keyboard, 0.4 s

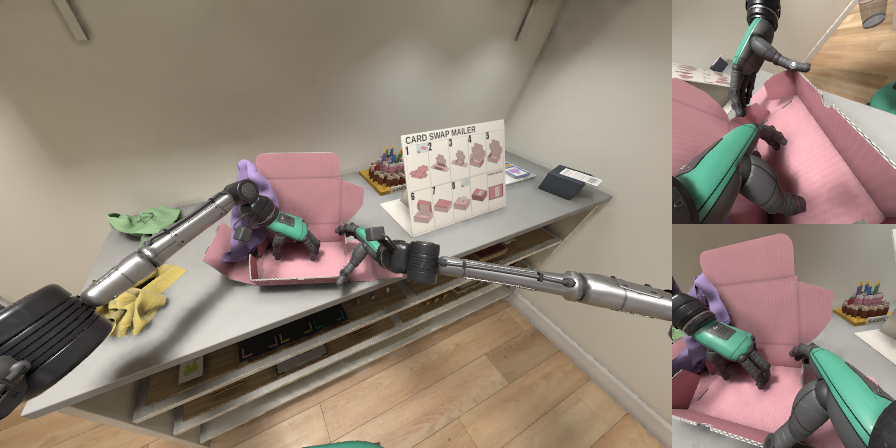R 10 426 372, -70 71 7, 0 -10 100, 96, tips 16 -31 112, 21 121 115, 6 122 116, -13 125 110, -28 118 92. L -104 469 406, -5 100 2, -99 -4 -9, 79, tips 15 0 125, 24 -94 125, 6 -94 126, -10 -41 66, -22 -39 60. Base. Head -6 33. Camera 489, 1 66 75, 100 -1 0

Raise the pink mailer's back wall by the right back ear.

R> d3 r7 w9 i1 e2 thumb 0 -2 -2 index 0 0 -1 middle 1 3 -3 ring 0 -3 2 little 0 -1 1 L> z5
